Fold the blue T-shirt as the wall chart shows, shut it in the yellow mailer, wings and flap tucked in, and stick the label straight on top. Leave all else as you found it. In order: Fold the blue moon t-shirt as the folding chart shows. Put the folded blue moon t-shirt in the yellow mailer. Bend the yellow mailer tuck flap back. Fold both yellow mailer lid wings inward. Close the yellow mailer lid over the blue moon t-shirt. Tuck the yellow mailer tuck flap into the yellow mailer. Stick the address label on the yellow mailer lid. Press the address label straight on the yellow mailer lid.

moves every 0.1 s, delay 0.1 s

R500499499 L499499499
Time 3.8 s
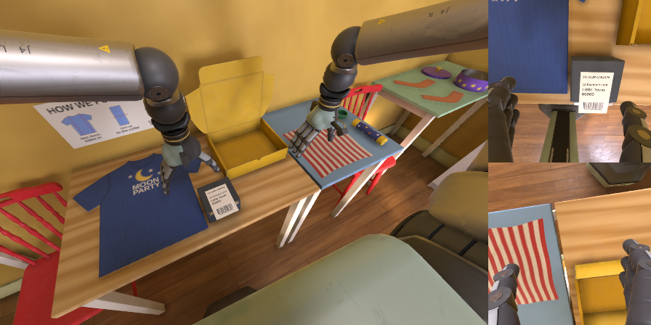C549 R564610367500600500408500461126t500425645i523574647m500574647r477574647e605505312 L465607330500600500591500540126t500576645i523426647m500426647r477426647e416510278 E477549

R500496499 L499496499
R499489498e498491502 L500490498e501492501
R499480498e498482502 L500481498e501483501
R499475499e498478501 L499476498e501478501
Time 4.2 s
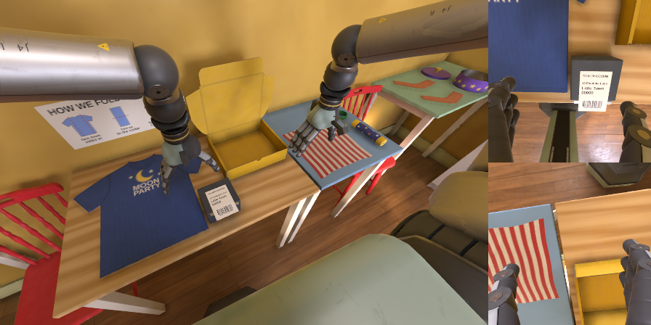C549 R564609367500600500408500461126t500425645i523574647m500574647r477574647e605505312 L465606330500600500591500540126t500576645i523426647m500426647r477426647e416509278 E477549

R500475498e498478501 L499475498e501478500
R500476499e498478501 L499477499e501479501
R499481499e498480503 L500481499e501482502
R499489499e498487504 L500490499e501488503
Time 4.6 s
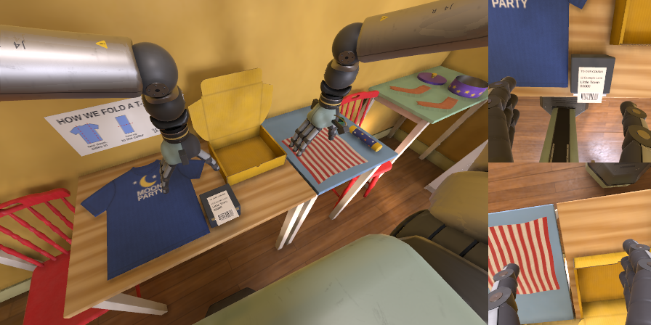C549 R564609367500600500408500461126t500425645i523574647m500574647r477574647e605506312 L465606330500600500591500540126t500576645i523426647m500426647r477426647e416510278 E477549

hold
hold
hold
hold
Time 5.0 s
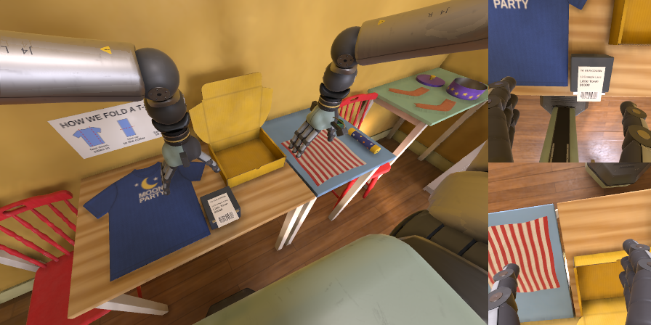C549 R564610367500600500408500461126t500425645i523574647m500574647r477574647e605505312 L465607330500600500591500540126t500576645i523426647m500426647r477426647e416510278 E477549

L499498498
B500504497
B500513490
B499526481
B499539472
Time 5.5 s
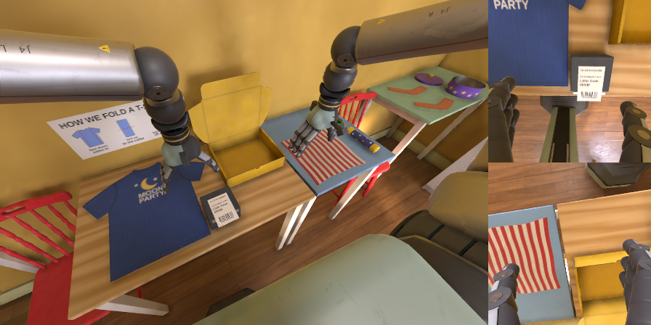C549 R563610367500600499408500461126t500425645i523574647m500574647r477574647e604505312 L464607329500600500591500540126t500576645i523426647m500426647r477426647e414510278 E477549

B499549465
B499556459
B500560455
B500561454
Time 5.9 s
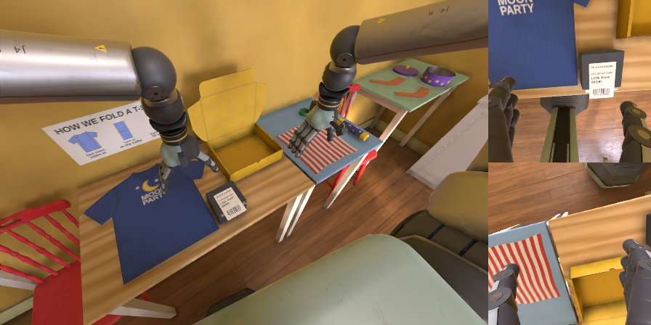C549 R563610367500600500408500461126t500425645i523574647m500574647r477574647e604505312 L464607329500600500591500541126t500576645i523426647m500426647r477426647e415510278 E477549

B500561454
B500557457
B500549464
B499541470
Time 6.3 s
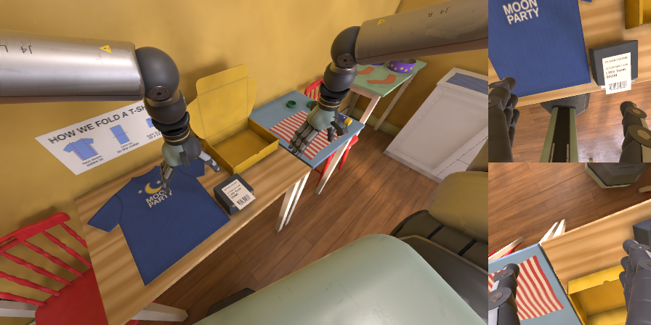C549 R564610367500600500408500461126t500425645i523574647m500574647r477574647e605505313 L465607330500600500591500540126t500576645i523426647m500426647r477426647e416510279 E477549

B499530477
B499517487
hold
hold
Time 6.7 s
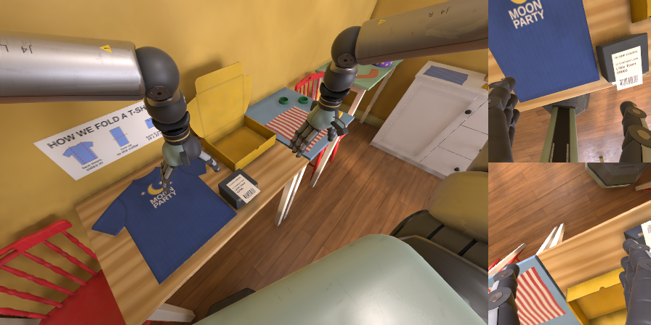C549 R564610368500600500408500461126t500425645i523574647m500574647r477574647e606505313 L465607330501600500591499540126t500576645i523426647m500426647r477426647e417510279 E477549

hold
hold
hold
L497499497
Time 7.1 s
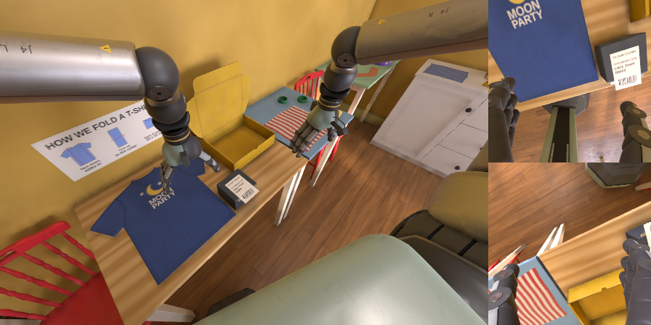C549 R564610367500600499408500461126t500425645i523574647m500574647r477574647e604505312 L465607330500600500591500540126t500576645i523426647m500426647r477426647e415510278 E477549

hold
hold
hold
E505500
